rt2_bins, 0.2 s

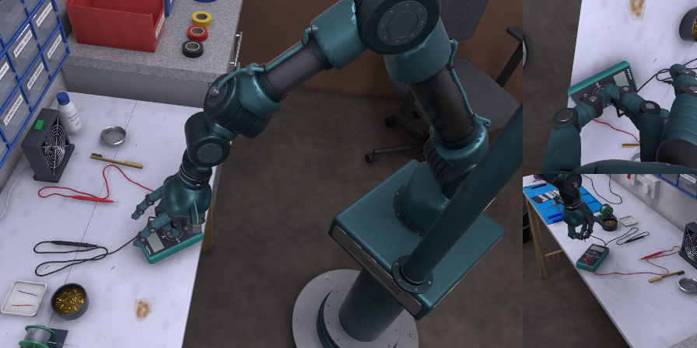R 316 528 856, 5 29 -96, 45 85 28, 0, tips 0 -8 143, 35 78 145, 12 0 143, -12 10 146, -35 78 145. Camera -127 763 1654, 43 -46 -77, -64 -76 9

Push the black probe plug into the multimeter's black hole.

0 132 105 116 118 121 125 255 128 128 128 128 128 128 128 128 128 128 128 128 128 128 128
